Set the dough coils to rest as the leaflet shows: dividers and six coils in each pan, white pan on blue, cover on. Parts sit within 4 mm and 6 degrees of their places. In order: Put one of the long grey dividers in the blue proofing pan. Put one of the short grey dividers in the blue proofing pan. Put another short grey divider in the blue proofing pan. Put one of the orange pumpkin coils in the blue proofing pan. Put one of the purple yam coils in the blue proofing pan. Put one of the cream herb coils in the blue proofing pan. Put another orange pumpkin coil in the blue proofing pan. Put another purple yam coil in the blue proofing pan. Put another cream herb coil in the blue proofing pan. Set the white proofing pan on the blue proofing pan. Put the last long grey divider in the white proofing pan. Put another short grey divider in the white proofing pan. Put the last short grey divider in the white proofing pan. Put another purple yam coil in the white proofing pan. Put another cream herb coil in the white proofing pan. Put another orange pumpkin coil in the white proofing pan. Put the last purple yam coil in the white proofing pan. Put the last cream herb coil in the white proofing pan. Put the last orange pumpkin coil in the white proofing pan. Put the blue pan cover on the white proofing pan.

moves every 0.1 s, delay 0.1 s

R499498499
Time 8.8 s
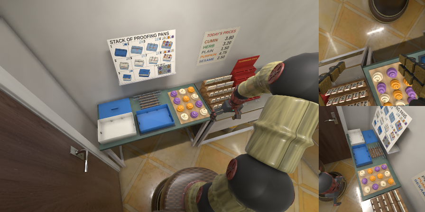C555 R602696359500600500400500497132e571548296

B502501500
B508502500
B516504500
B523506500
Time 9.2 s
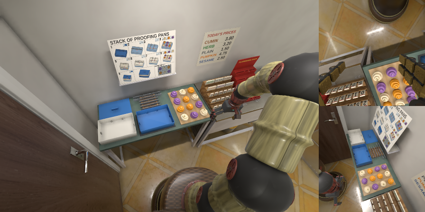C555 R602695360500600500400500497132e571548297

B529507500
B534508500
B537510500
B537510500
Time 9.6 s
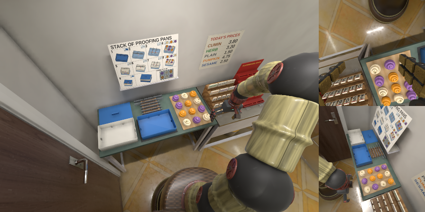C555 R602696359500600499400500497132e572548295

B536509500
B532508500
B527507500
B521505500
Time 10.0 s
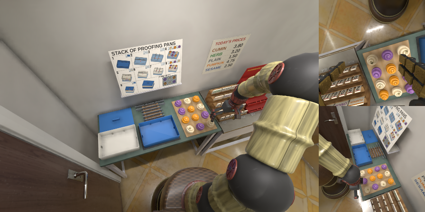C555 R602696358500600499400500497132e572548294

B514503500
hold
hold
hold
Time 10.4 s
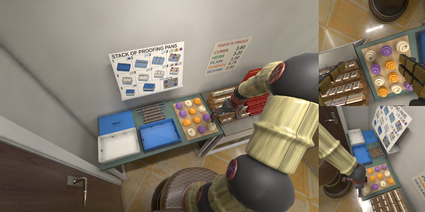C555 R602696358500600499400500497132e572547295

hold
hold
hold
hold
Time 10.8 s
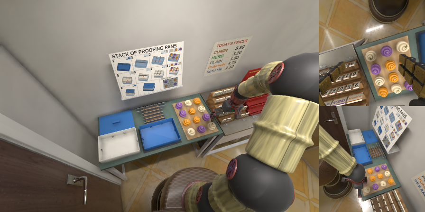C555 R602696359500600499400500497132e571548296

hold
R497499499500501500460
R486501500500505500460
R472504501501510500460
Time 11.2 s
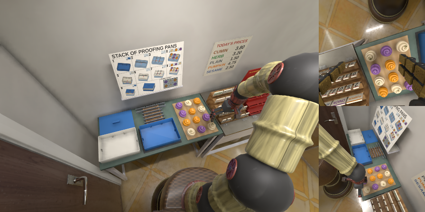C555 R601696359500600499400500498132e571548297

R455507503501515500500
R443509504501519501460
R438511504501521501460
R437512504502522501460
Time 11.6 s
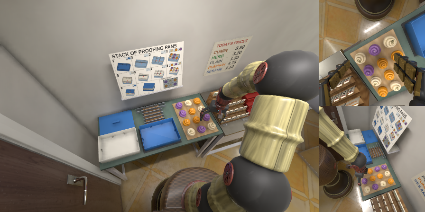C555 R581700361500600500403500523109e564548298

R437512504502522502460
R437511503502522502460
R437511503502523502460
R437511504502523503460
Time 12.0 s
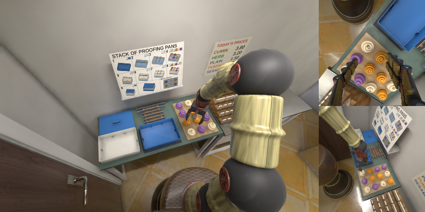C555 R555705362501600503415499553072e552549301

R437512504501522503460
R437512504501522503460
R437512504501523503467
R438511504502523503500
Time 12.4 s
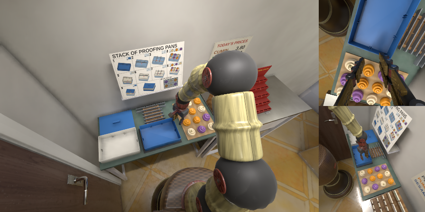C555 R528711365500600504438497578036e539552305

R440511503502521503500
R445510504501520503500
R457507503501516503500
R471504502501511503500
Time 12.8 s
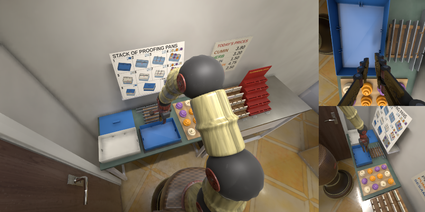C555 R504716366500600506465494593016e525558309

R486501500
hold
R501498499500500501500
hold
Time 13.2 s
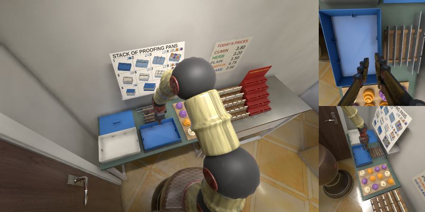C555 R498717367498600507471493596016e521559309

R501499500
hold
R501498499
Re500503500
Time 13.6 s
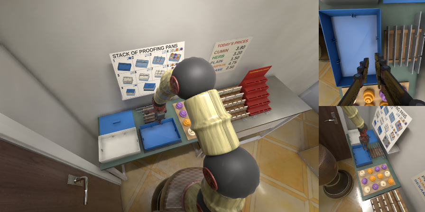C555 R498717367498600506472493596016e521559309

Re500505499
Re501506498
Re501506497
Re502507496
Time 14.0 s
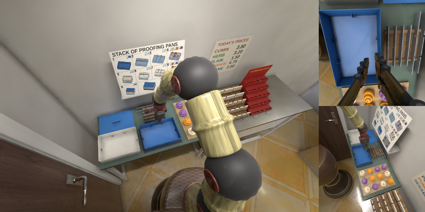C555 R498714367498600507472493596016e522557308

R501497500e502508495
Re502509495
Re502509495
Re502509495
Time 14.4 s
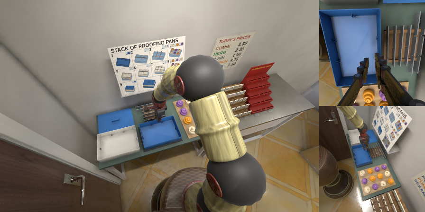C555 R498708367498600507471493596016e523554305

Re502509495
Re502509495
R501498499e502509495
Re502509496
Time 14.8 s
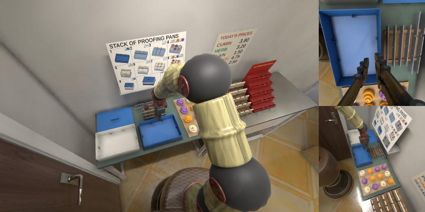C555 R498702367498600507471493596016e524551301

Re501508496
Re501508497
Re501508498
Re501507498
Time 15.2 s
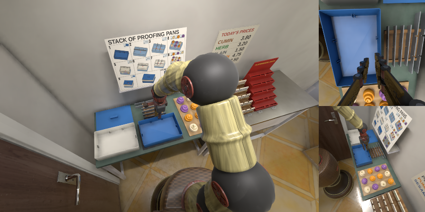C555 R498697367498600507471493596016e526549298

Re501507498
Re501507498
Re501507498
Re501507498
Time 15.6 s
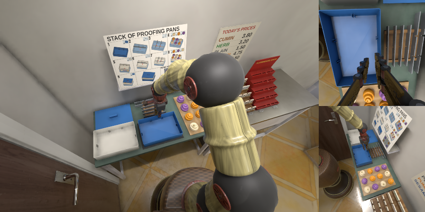C555 R498693367498600507471493596016e527547296

Re501507498
R501498499e501507498
Re501507499
Re500507499
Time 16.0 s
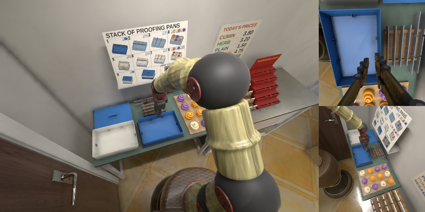C555 R498689367498600507471493596016e527545294

Re500507499
Re500507499
Re500506499
Re500506500
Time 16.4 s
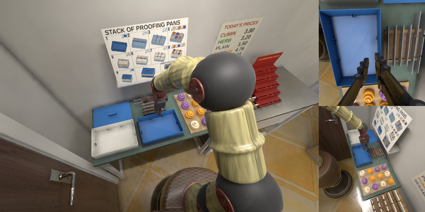C555 R498686367498600507471493596016e528544292

Re500506500
Re500506500
Re500506500
Re500506500
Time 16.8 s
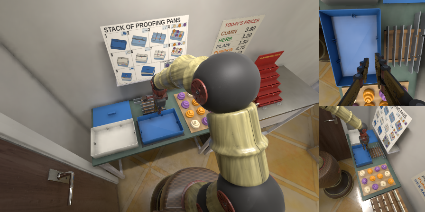C555 R498683367498600507471493596016e529543290

Re500506500
Re500506500
Re500506500
Re500506500
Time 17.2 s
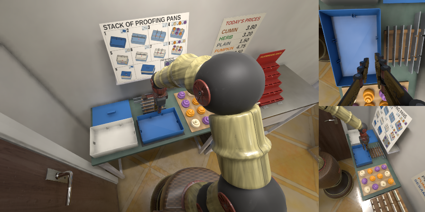C555 R498680367498600507471493596016e529542289

Re500506500
Re500506500
Re500506500
Re500506500
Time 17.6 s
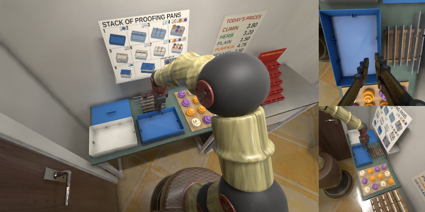C555 R498677367498600507471493596016e530541287

Re500506501
Re500505501
Re500505501
Re500505501
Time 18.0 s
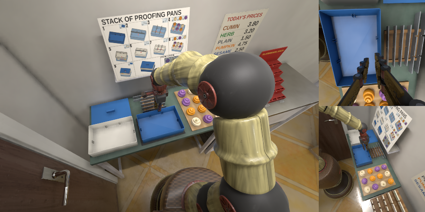C555 R498675367498600507471493596016e530540286

Re500505501
Re500505501
Re500505501
Re500505501
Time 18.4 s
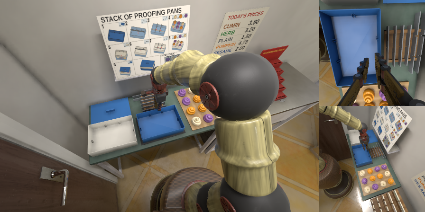C555 R498673367498600507471493596016e531540285

Re500505501
Re500505501
R501499499e500505501
Re500505501
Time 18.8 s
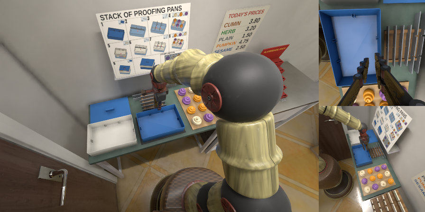C555 R498671367498600507471493596016e531539284

Re500505501
Re500504501
Re499504501
Re500504501
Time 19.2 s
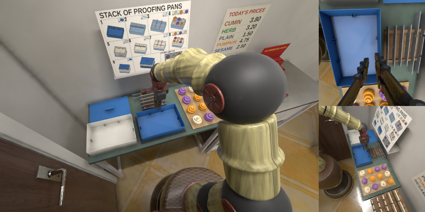C555 R498669367498600507471493596016e532539283

Re500504501
Re500504501
Re500504501
Re500504501
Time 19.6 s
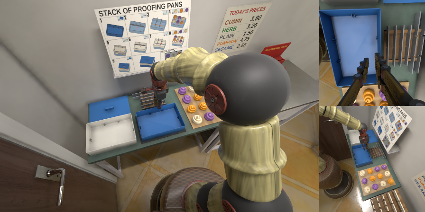C555 R498667367498600507471493596016e532538282

Re500504501
Re500504501
Re500504501
Re500504501
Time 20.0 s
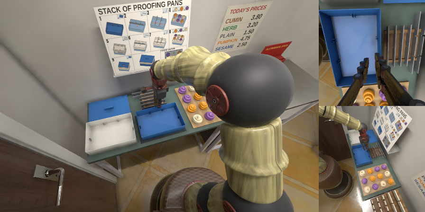C555 R498665367498600507471493596016e532538282

Re499504501
Re499504502
Re499503502
Re499503502
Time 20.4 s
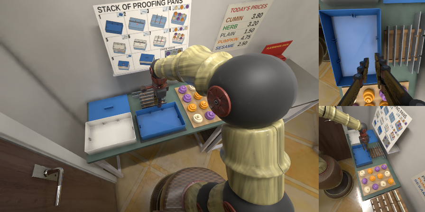C555 R498664367498600507471493596016e533537281

Re499503502
Re499503502
Re499503502
Re499503502
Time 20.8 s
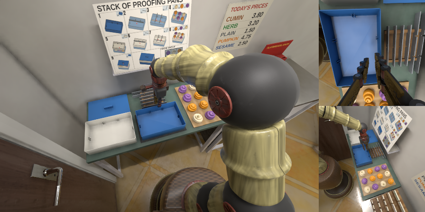C555 R498663367498600507471493596016e533537280

Re499503502
Re499503502
Re499503502
Re499503502
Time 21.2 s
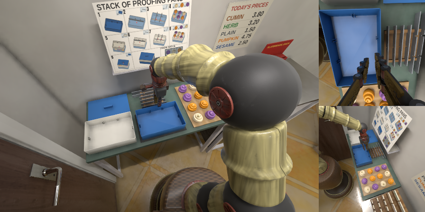C555 R498662367498600507471493596016e533537280

Re499503502
Re499503502
Re499503502
Re499503502
